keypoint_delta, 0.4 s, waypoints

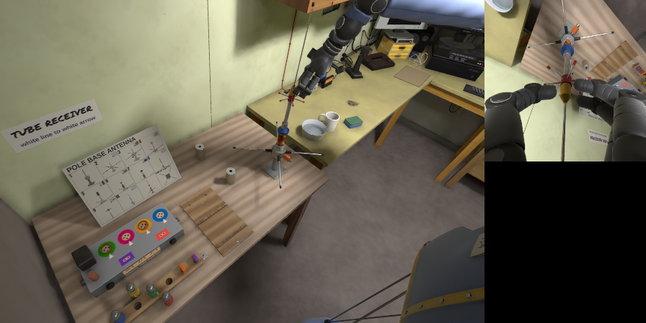R 247 539 867, -36 93 12, -28 1 -96, 29, tips 0 -25 158, 15 23 159, -15 30 159. Base. Camera 1837, 5 74 67, 100 -6 0

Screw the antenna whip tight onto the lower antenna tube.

R484520508490497497492497506t500501501i500501501m500494501 B500500500
